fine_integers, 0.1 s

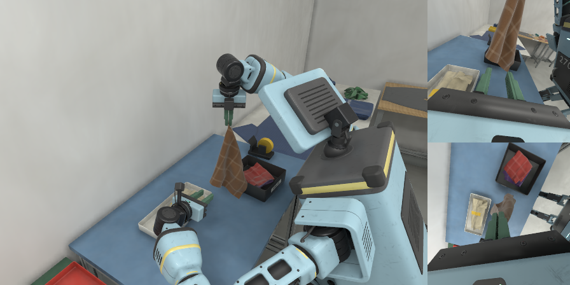R 497 33 370, 8 -14 -99, -87 -50 -1, 2. L 490 199 149, 0 -98 -21, -100 0 0, 32. Base. Camera 37 838 821, 47 -72 -50, -84 -54 -1
49693,3341,37012,26477,-15297,2183,190,48951,19945,14937,13577,-13668,11015,3160,0,0,0

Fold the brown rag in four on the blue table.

49707,3319,37012,26468,-15302,2171,0,48952,19947,14929,13578,-13666,11012,3160,3,-4,0
